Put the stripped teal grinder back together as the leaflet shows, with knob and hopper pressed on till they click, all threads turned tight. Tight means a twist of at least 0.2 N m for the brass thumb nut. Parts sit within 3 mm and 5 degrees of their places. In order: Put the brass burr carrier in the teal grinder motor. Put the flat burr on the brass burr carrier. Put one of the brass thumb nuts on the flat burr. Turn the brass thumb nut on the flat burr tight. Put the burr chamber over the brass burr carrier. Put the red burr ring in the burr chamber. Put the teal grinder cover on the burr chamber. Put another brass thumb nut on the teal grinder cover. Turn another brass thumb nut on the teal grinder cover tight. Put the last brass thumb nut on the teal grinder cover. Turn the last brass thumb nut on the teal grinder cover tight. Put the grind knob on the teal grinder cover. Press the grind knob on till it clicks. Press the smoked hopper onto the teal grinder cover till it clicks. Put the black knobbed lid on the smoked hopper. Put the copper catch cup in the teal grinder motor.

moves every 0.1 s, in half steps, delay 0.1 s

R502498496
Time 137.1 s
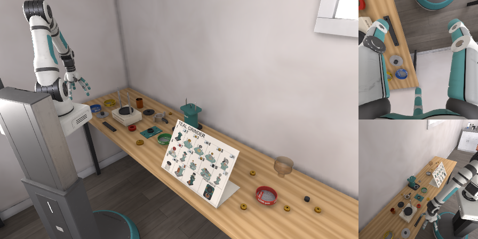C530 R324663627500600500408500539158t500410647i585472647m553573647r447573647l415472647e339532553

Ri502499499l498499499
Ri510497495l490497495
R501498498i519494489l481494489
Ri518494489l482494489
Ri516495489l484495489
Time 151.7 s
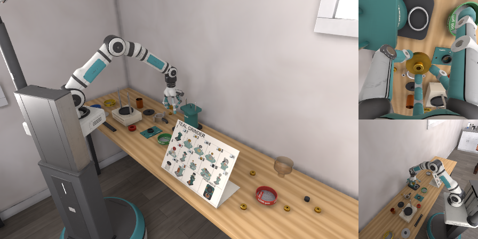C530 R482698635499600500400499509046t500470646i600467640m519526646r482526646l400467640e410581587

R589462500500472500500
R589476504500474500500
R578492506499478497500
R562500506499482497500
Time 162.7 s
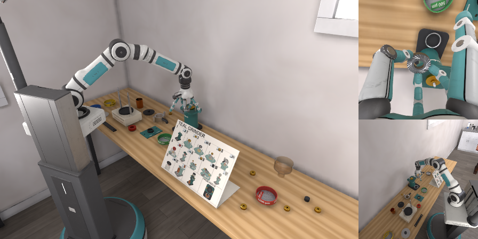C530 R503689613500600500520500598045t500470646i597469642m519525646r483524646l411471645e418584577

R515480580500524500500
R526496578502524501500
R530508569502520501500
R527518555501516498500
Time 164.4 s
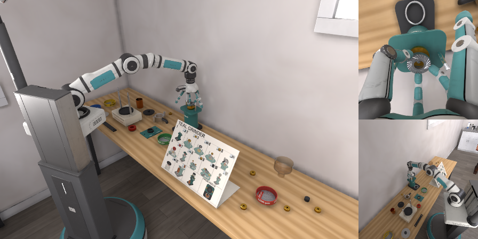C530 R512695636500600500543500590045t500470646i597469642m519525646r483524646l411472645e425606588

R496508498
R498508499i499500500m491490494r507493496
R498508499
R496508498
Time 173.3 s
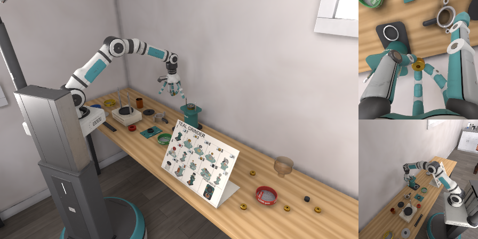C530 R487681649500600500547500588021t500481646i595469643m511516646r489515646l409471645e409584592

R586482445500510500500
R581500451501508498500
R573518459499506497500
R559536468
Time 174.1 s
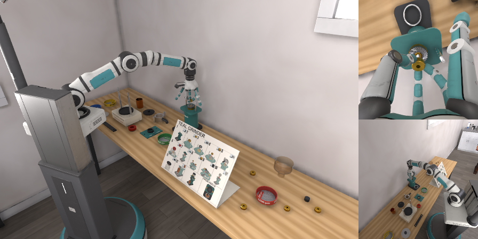C530 R512690636500600500553500585021t500481646i595469643m511516646r489515646l409471645e424604588

hold
hold
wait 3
R496496500
hold
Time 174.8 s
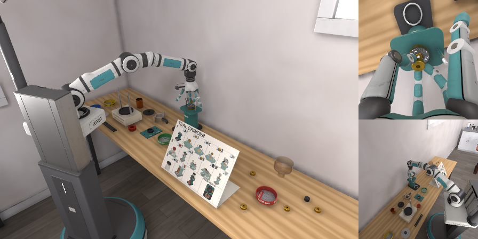C530 R512691635500600500553500585021t500481646i595469643m511516646r489515646l409471645e424605588

hold
hold
R498498499
R497500501
R497502501
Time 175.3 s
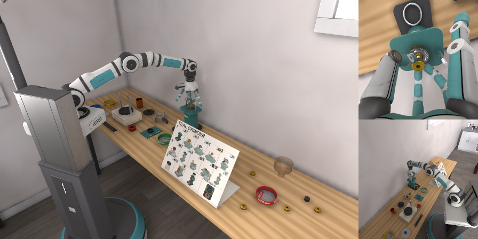C530 R512691636500600500553500585021t500481646i595469643m511516646r489515646l409471645e424605588

R498506499
R498508499
R496508498
R496506498
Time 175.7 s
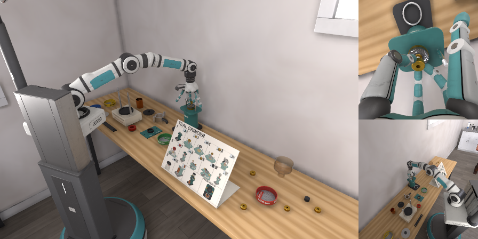C530 R512693636500600500553500585021t500481646i595469643m511516646r489515646l409471645e425606589

R496504498
R496504498
R496506498
R498508499
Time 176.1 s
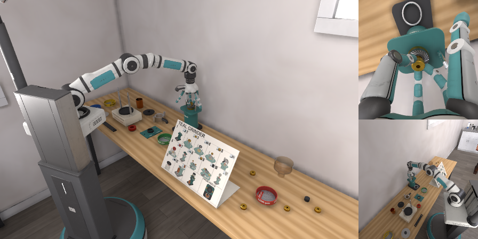C530 R512695636500600500553500585021t500481646i595469643m511516646r489515646l409471645e425606589

R498506499
R498502499
Rt500512494m495491495r505492495l502501501
Rt500513492m494490494r506491494
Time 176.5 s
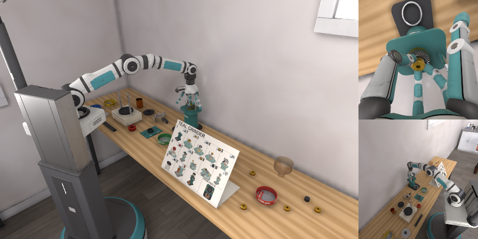C530 R512696636500600500553500585021t500481646i595469643m511515646r489515646l411471645e425607589

hold
R496500498502506501500t500517490m492488492r508488492l499500499
R496498498502544501500t500527482i506498496m486480485r513481486l498499499
R498498499500584500500t500531478i505498496m484477482r516477482
R497498501500600500500t500530477m484477481l500499500
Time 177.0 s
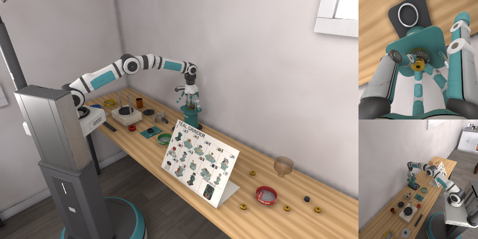C530 R512696636500600500577500564020t500482645i597469642m511515645r490514645l409471644e425608589

R497498501500596500500t500524484i502499498m487482487r512482487l501500500
R497498501500562500500t500509496i501500499m496494497r504494497
Rt500499500i501500499m500501500r499500500
Rm500501500r500501500l499500500
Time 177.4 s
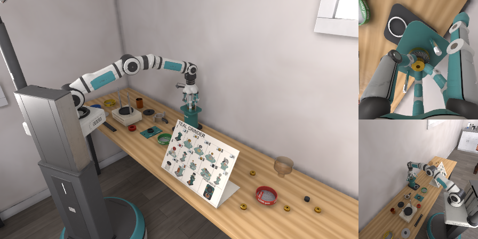C530 R512696636500600500597500523022t500481646i593470644m511515646r489515646l410471645e425608589

R496500498500500500500t500500499m501501499r500501499
Rt500500499r500501499
Rt500497500i506498496m502503500r498502500l499500499
Rt500497500m502503500r498502500
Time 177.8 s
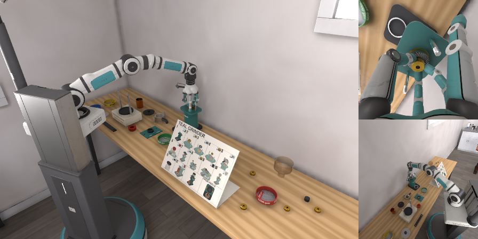C530 R512697636500600500597500523026t500479645i592470645m512517645r488517645l409470644e425608589

R498496499m502502500
R498488499i509497494m501501501r499502501l490497495
R496476498t500499501i514496490m501501501r499502501l485495491
R496448498t500498501i512496492m501501501r499502501
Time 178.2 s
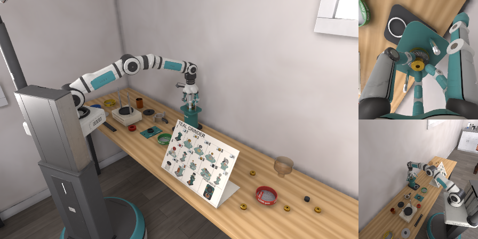C530 R512695636500600500597500523031t500476646i598468641m514519646r487519646l401468640e425607589

R498428499501494498500t500499501i515495488m500500501r500499501l487496489
R498446499501464498500t500504500m498497500r502496500l491497492
R496480498500432500500t500508500m496494500r505493500
R496498498499418502500t500510500m494492500r506491500
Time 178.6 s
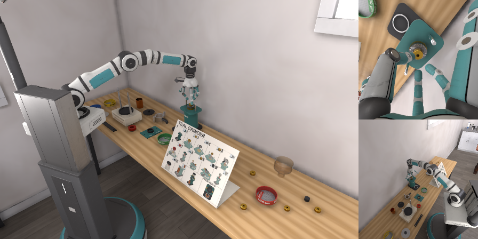C530 R512685636501600500592499540028t500478646i611464631m513518646r487518647l389464630e424603588

R498500499500414500500t500510500m494492500r503495500
R498498499500414500500t500505500m497496500r503495499
R496496498500414500500t500501500m499499499r501498499
R496498498500414500500t500507496i499500500m495494496r506492496l501500502
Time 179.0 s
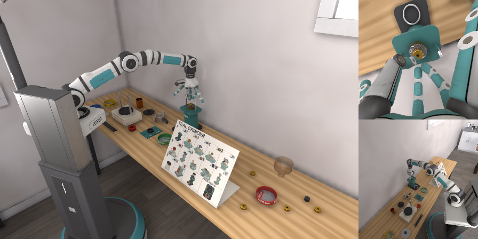C530 R512685636500600500550500587010t500488647i612464630m508511647r492511647l388464629e424603588

R496498498500414500500t500501500i501500499m499499500r501499500l499500500
R496498498500414500500t500504498i501500499m498497498r503497498l501500501
R498500499501420498500t500512493i499500500m492491493r508491493l504501504
R498518499501450498500t500498501i503499497m500501501r500501501l501500500
